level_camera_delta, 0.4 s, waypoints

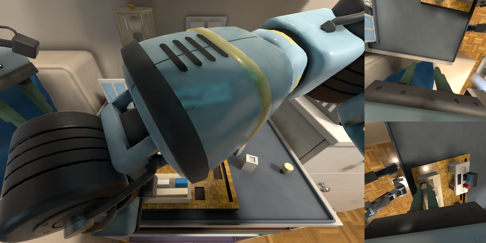R -84 307 93, 2 98 21, -1 -21 98, 11. L -321 195 212, 1 100 1, -5 1 -100, 45. Base. Head 0 45. Camera 391, 0 71 71, 100 0 0

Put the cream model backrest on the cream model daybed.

R497504498496501499498 B500500500
